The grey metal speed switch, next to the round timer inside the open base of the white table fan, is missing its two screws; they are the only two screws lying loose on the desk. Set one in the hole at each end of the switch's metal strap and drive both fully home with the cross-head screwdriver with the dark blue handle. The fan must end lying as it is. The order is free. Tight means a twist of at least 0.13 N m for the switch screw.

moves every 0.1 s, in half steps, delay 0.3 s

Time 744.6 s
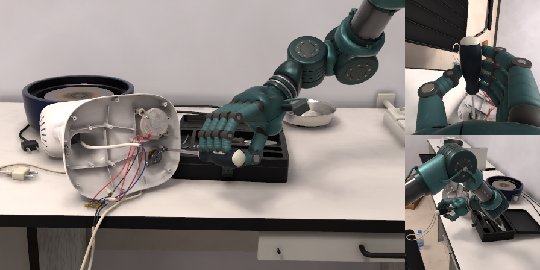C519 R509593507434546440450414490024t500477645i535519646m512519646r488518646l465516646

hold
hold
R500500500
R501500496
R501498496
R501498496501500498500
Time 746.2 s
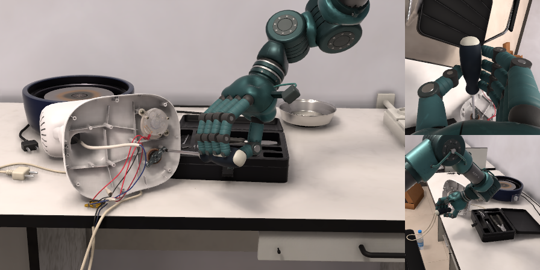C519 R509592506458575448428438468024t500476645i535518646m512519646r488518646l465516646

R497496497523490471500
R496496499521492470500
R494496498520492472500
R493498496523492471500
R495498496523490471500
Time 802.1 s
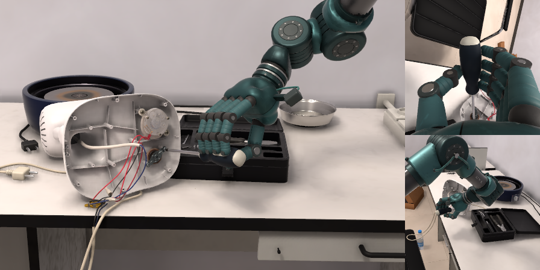C519 R509592506454570446431433472024t500476645i535518646m512519646r488517646l465516646

R497496497521492470500
R495496496523492471500
R495496496523492471500
R494496498521492470500
R494496498521492470500
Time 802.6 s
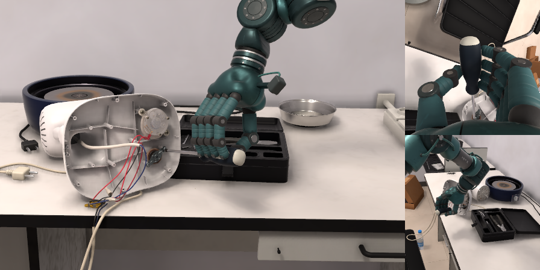C519 R508592506478588458420459456024t500476645i535518646m512519646r488518646l465516646

R495498496523490471500
R495498496523490471500
R495500496523492471500
R493500496523492471500
R495500496521492470500
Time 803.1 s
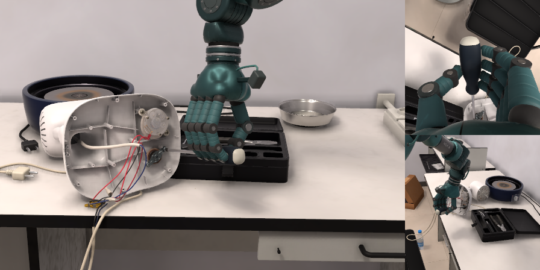C519 R508591506504597475417489445024t500476645i535518646m512519646r488518646l465516646

R493500496521490470500
R495502496523490471500
R493502494523490471500
R495502496521492470500
R495502496521492469500
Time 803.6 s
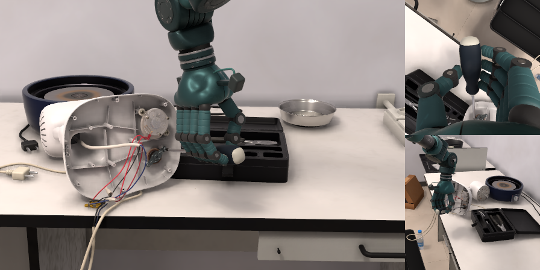C519 R507591505533594496424524440024t500476645i535518646m512519646r488518646l465516646

R495506496523492469500
R495506495520490472500
R497504497514494481500
hold
R500502500
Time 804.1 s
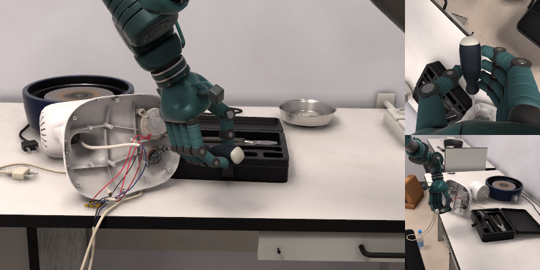C519 R506591504553584513436549441024t500476645i535518646m512519646r488518646l465516646

hold
hold
hold
R499500502
hold
R499500504
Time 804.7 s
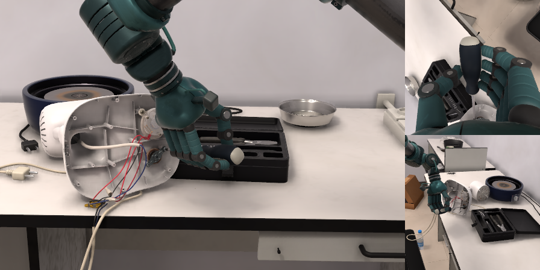C519 R506592504556582516438553442024t500476645i535518646m512519646r488518646l465516646

hold
hold
R498500501
hold
hold
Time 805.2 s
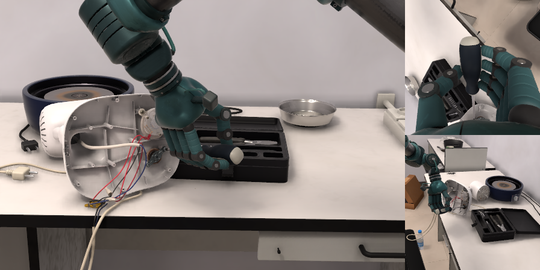C519 R506592505556582516438553442024t500476645i535518646m512519646r488518646l465516646

hold
hold
R499500502
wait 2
R501498504497500503500
R501498504493502509500
R501498504492504512500
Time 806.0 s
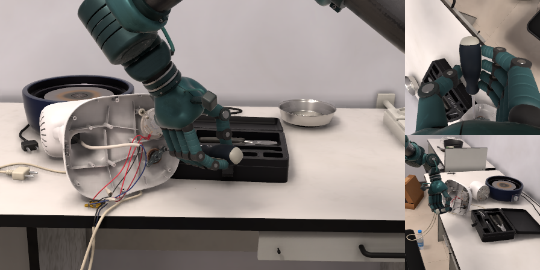C519 R506592505556582516438553442024t500477645i535518646m512519646r488518646l465516646

R499498504492504512500
R501498504490504514500
R501498504489504516500
R501498504486506519500
R501498504486506521500
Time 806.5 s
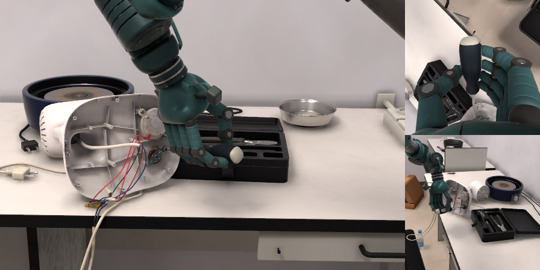C519 R506592506549587509433544440024t500477645i535518646m512519646r488518646l465516647

R503498505486506521500
R501498504486506521500
R501498504483506522500
R503498505483506522500
R503498505485506523500
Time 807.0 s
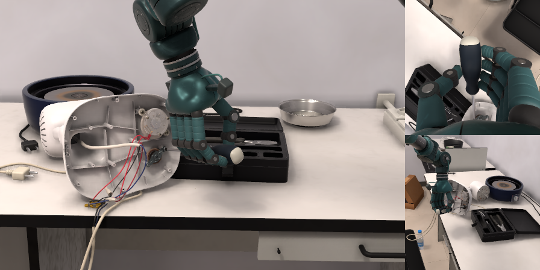C519 R506592506534594497424525440024t500477645i535518646m512519646r488518646l465516647

R503498505485506523500
R503498505484506520500
R503500505484506520500
R503500505485506523500
R503500505485506523500
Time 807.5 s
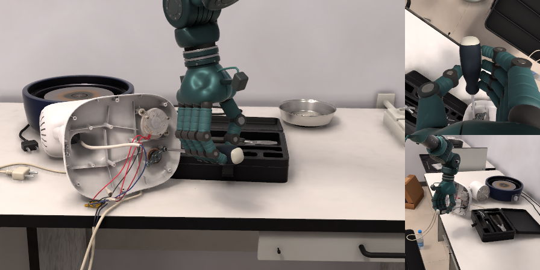C519 R507591506516597483419503442024t500476645i535518646m512519646r488518646l465516646

R501498504484506520500
R501500504484506520500
R503500505485506523500
R503500505485506523500
R503500505484506520500
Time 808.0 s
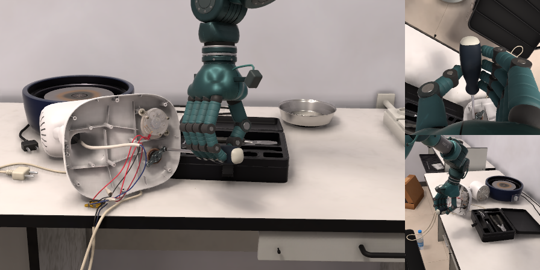C519 R507591507498595470417482447024t500476645i535518646m512519646r488518646l465516646

R503502505483506522500
R503502505485506523500
R503502505486506521500
R501500502486506521500
R501502502483506522500
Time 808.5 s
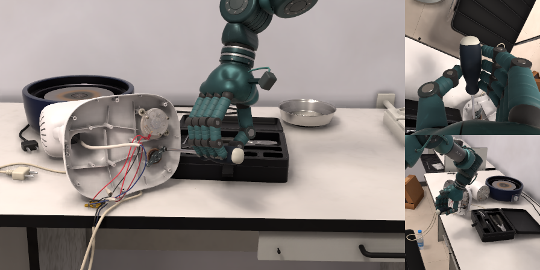C519 R508592507478588458420459456024t500476645i535518646m512519646r488518646l465516646

R503502505483506522500
R503502505486506521500
R501502502486506521500
R501502502484506520500
R503504503483506522500
